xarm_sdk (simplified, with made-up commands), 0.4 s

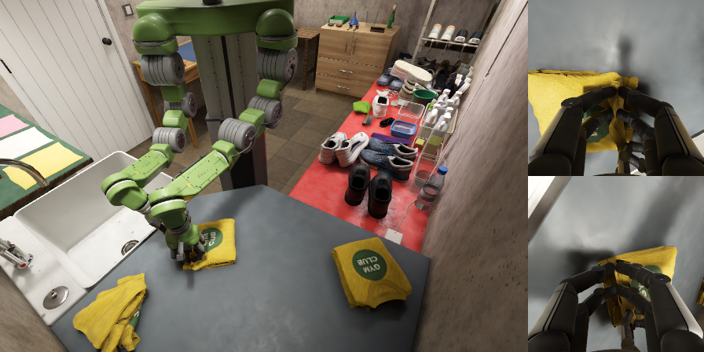R 478 -135 903, -9 46 -88, -8 88 46, 0, tips 19 -8 144, 18 7 144, -18 5 143, -18 -5 142. L 577 -87 899, 0 0 -100, 19 -98 0, 0, tips 19 9 144, 18 -7 144, -18 -8 144, -18 7 144. Base. Camera 980 177 1621, -72 -4 -69, -1 100 -5
right.set_servo_cartesian([477.6, -135.4, 902.9, 152.3, -2.6, -173.5])
right.set_gripper_position(0)
right.move_thumb(18.7, -8.2, 144.2)
right.move_index(18.4, 7.0, 143.6)
right.move_middle(-18.4, 5.0, 142.7)
right.move_ring(-18.4, -4.5, 142.4)
left.set_servo_cartesian([576.7, -87.4, 899.3, -179.9, 0.1, 10.9])
left.set_gripper_position(1)
left.move_thumb(18.6, 9.0, 144.4)
left.move_index(18.4, -7.0, 143.8)
left.move_middle(-18.4, -8.4, 144.1)
left.move_ring(-18.4, 6.9, 143.6)
base.move(0.0, 0.0, 0.0)

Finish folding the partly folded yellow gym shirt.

right.set_servo_cartesian([477.6, -137.6, 903.2, 153.7, -2.5, -173.5])
right.move_thumb(18.7, -6.3, 143.3)
right.move_index(18.4, 2.9, 141.6)
right.move_middle(-18.4, 3.0, 142.1)
right.move_ring(-18.4, -2.8, 141.7)
left.set_servo_cartesian([576.8, -89.3, 897.9, -179.8, 0.2, 10.4])
left.set_gripper_position(0)
left.move_thumb(18.6, 6.1, 143.4)
left.move_index(18.4, -3.0, 141.8)
left.move_middle(-18.4, -2.4, 142.1)
left.move_ring(-18.4, 2.9, 141.7)
base.move(0.0, 0.1, 0.0)
